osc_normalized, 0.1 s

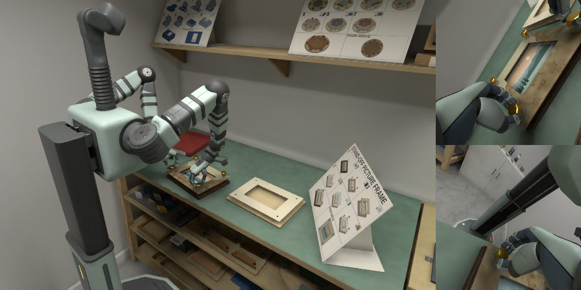R 350 -128 931, 0 1 -100, -92 39 0, 19, tips 13 24 104, 20 56 105, 4 54 105, -9 36 47. L 366 86 932, 0 1 -100, -97 24 1, 19, tips 13 -23 104, 21 -54 106, 4 -54 105, -9 -36 47. Base. Camera -343 -886 1617, 66 61 -43, 68 -74 -1

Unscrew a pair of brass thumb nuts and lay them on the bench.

[0.001, 0.001, 0.003, -0.003, 0.002, 0.155, 0.91, 0.000, 0.000, 0.000, 0.000, 0.000, 0.000, 0.000, 0.000, 0.000, 0.000, 0.000, 0.000, 0.003, 0.001, 0.001, -0.007, -0.003, 0.157, 0.91, 0.000, 0.000, 0.000, 0.000, 0.000, 0.000, 0.001, -0.007, 0.007, 0.000, 0.000, 0.000, 0.000, 0.000, 0.000]
